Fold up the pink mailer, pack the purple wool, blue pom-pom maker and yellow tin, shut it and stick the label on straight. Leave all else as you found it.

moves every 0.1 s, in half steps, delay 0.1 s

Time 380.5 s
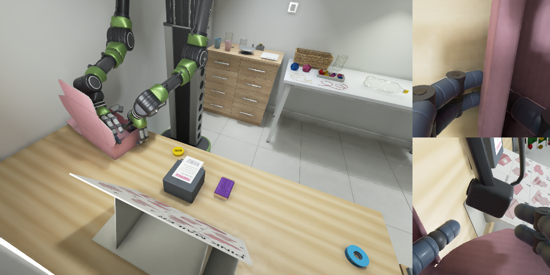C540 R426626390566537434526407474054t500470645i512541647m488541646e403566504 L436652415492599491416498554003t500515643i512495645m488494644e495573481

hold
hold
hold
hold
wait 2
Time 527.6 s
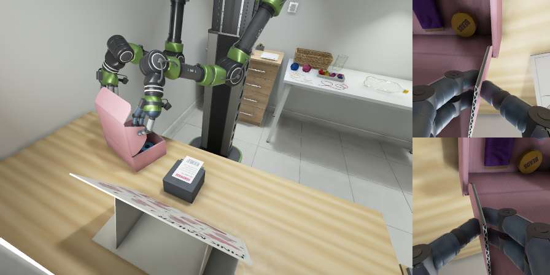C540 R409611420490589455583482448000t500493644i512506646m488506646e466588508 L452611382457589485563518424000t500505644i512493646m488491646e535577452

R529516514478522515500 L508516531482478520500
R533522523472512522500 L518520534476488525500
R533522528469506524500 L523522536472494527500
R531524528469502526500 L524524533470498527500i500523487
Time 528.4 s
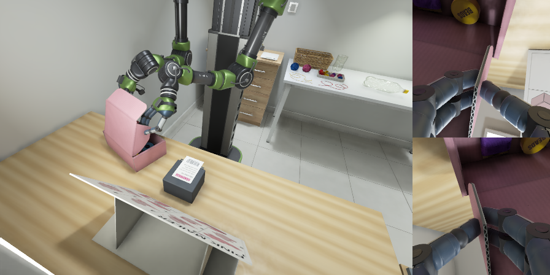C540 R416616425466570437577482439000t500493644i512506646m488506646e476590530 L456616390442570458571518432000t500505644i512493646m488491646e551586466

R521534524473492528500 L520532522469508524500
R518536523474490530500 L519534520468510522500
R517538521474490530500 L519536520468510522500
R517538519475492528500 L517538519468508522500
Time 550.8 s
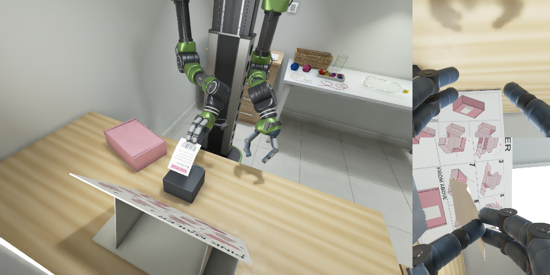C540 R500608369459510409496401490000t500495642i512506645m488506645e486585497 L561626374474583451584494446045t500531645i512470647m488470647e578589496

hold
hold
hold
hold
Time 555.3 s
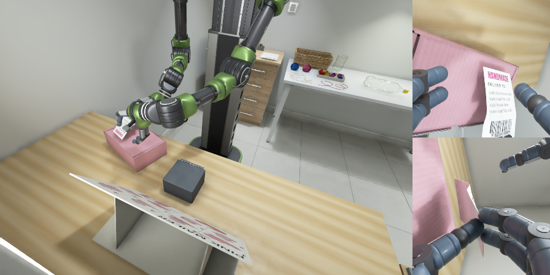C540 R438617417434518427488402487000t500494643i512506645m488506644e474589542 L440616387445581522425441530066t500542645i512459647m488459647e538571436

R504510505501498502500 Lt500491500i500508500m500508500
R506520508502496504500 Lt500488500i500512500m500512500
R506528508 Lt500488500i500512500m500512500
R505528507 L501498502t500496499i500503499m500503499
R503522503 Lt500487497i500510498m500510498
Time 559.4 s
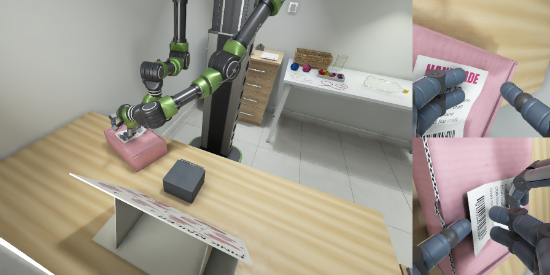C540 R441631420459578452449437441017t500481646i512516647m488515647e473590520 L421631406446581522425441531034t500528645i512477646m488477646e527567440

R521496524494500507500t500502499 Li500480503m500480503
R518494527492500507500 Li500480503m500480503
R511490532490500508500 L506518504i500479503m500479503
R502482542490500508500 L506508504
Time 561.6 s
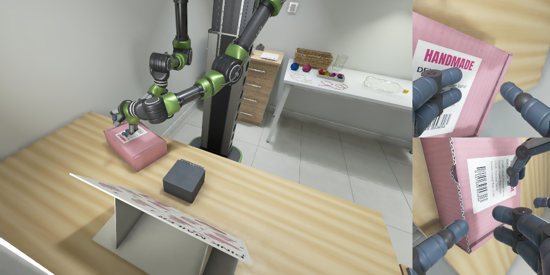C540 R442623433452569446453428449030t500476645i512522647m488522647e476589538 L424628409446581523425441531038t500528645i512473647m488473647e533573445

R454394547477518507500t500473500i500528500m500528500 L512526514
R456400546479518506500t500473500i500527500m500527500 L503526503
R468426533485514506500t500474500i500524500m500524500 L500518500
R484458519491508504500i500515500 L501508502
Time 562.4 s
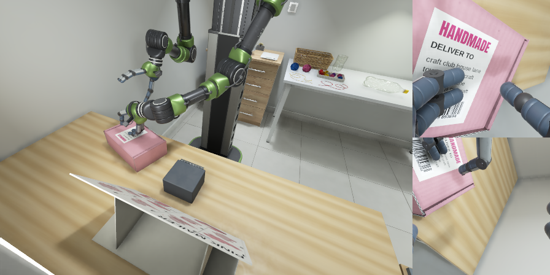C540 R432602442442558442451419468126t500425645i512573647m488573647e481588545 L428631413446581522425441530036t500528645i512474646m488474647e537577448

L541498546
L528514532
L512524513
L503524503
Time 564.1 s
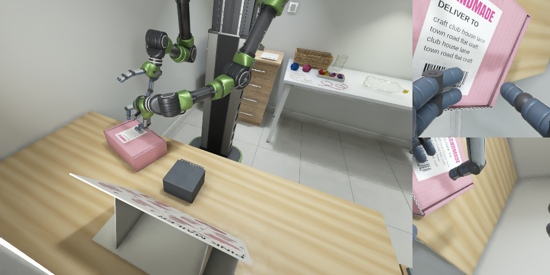C540 R432602442442557442451419468126t500425645i512573647m488574647e481588545 L433628419445581522425441530037t500528645i512474647m488473646e544582455

L544428406t500520500i500479500m500480500
L560432367t500525500i500475500m500475500
L568436349t500527500i500473500m500473500
L570438348t500527500i500473500m500473500
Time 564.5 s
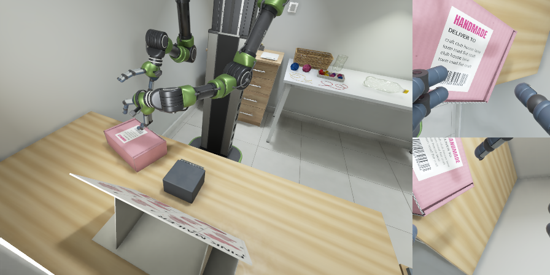C540 R432602442442557442451419468126t500425645i512573647m488574647e481588545 L438617408445581522425441530075t500547646i512455647m488455647e544580450

L566442361t500517500i500484500m500484500
L549458402t500511499i500489499m500488499
L528476447
L512490482
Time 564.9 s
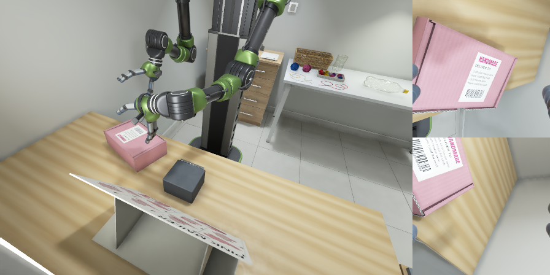C540 R432602442442557442451419468126t500425645i512573647m488574647e481588545 L448608385445581522425441530126t500573646i512429647m488429647e544575437

hold
hold
hold
L500498500500498500500
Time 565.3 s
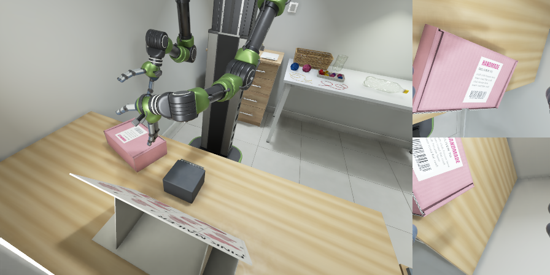C540 R432602442442557442451419468126t500425645i512573647m488574647e481588545 L449607383445581522425441530126t500575645i512426647m488426646e543574436

hold
L501498502
hold
hold
hold
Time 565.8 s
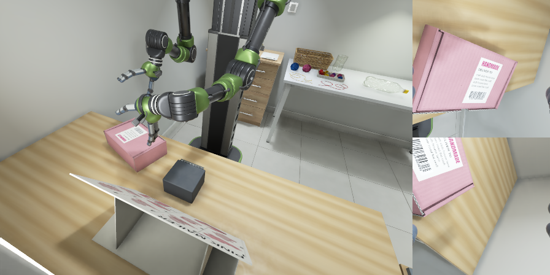C540 R432602442442557442451419468126t500425645i512573647m488574647e481588545 L449607383445581522425441529126t500575645i512426647m488426646e544574436

hold
hold
hold
hold
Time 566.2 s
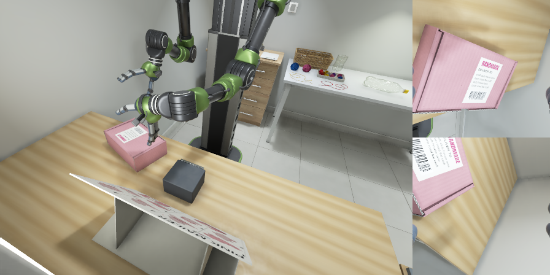C540 R432602442442557442451419468126t500425645i512573647m488574647e481588545 L449607383445581522425441529126t500575645i512426647m488426646e544574436

hold
hold
hold
hold
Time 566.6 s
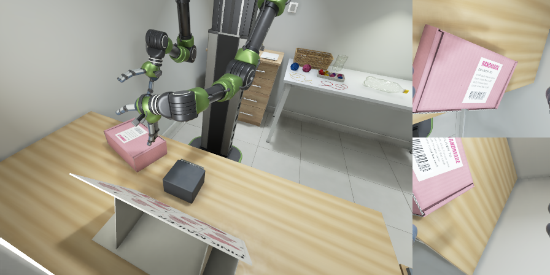C540 R432602442442557442451419468126t500425645i512573647m488574647e481588545 L449607383445581522425441529126t500575645i512426647m488426646e544574436

done
